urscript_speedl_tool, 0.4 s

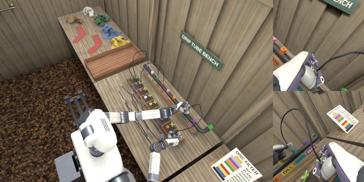R 291 1268 558, 35 36 87, 93 -3 -36, 6, tips 19 32 106, 19 61 108, 7 45 64, -10 43 56, -22 41 52. L 408 1187 713, 91 34 -22, -24 4 -97, 5, tips 19 -32 105, 19 -60 107, 7 -45 63, -10 -43 56, -22 -42 51. Base. Camera 2204, -1 80 60, 100 1 0

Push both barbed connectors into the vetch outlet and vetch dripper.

speedl(in_tool([0.002, 0.000, -0.001, 0.00, 0.00, 0.00]), a=5) # right
rq_move(238) # right
set_thumb([-0.003, -0.001, 0.003]) # right
set_index([-0.003, 0.003, 0.000]) # right
set_middle([0.000, 0.000, 0.013]) # right
set_ring([0.000, -0.001, 0.010]) # right
set_little([0.000, -0.001, 0.007]) # right
speedl(in_tool([0.002, 0.001, -0.003, 0.01, -0.01, 0.01]), a=5) # left
rq_move(241) # left
set_thumb([-0.003, 0.000, 0.002]) # left
set_index([-0.002, -0.004, 0.000]) # left
set_middle([0.000, 0.000, 0.022]) # left
set_ring([0.000, 0.003, 0.015]) # left
set_little([0.003, 0.009, 0.015]) # left
set_base([0.000, 0.000, 0.000])
